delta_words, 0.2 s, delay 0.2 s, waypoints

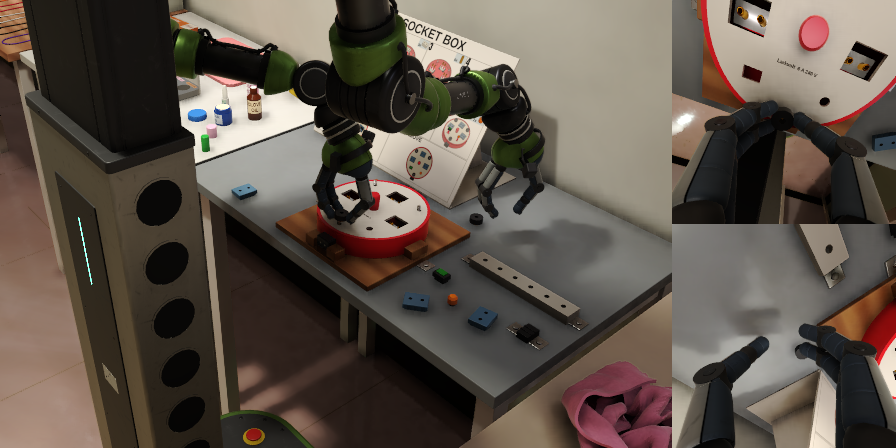R 310 768 1236, -7 100 -1, -98 -7 -17, 33, tips 0 -25 146, 12 24 146, -12 24 146. L 17 755 1194, -6 100 5, 82 7 -57, 16, tips 0 18 145, 12 -15 147, -12 -16 146. Base. Camera 836, 0 55 84, 100 -1 0

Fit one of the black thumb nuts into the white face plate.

R right 0 open 1t500499500i500500500m500500500 L left 1 down 2 tipaway 0 close 14t500492497i500506498m500507498 B500500500
